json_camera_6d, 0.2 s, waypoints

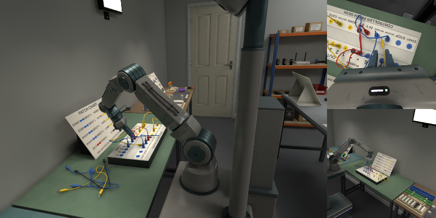R -189 149 1158, 54 76 36, 17 32 -93, 21. Base. Camera 639, -5 -95 -32
{"arm": {"position": [-0.189, 0.149, 1.158], "rotation": [0.822, -0.567, -0.046, 0.168, 0.319, -0.933], "gripper": 0.021}, "base": [0.000, 0.000, 0.000]}

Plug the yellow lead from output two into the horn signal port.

{"arm": {"position": [-0.185, 0.154, 1.160], "rotation": [0.819, -0.572, -0.032, 0.185, 0.317, -0.930], "gripper": 0.018}, "base": [0.000, 0.000, 0.000]}
